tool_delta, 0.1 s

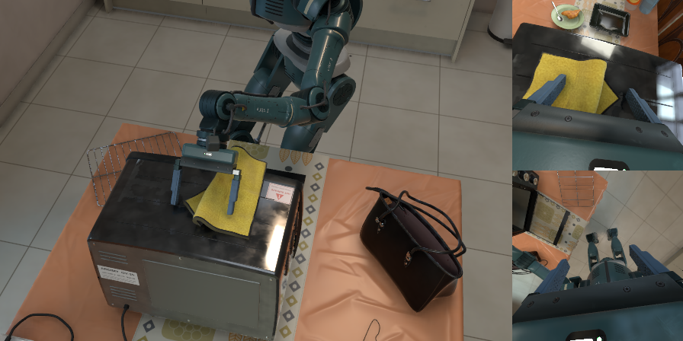R -152 666 1411, 0 100 0, -54 0 84, 110. L -95 962 789, -14 73 -67, -98 0 21, 110. Camera 2041, 1 74 68, 100 -2 0

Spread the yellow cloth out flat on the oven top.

R501499500500500500500 L505499511499500499500
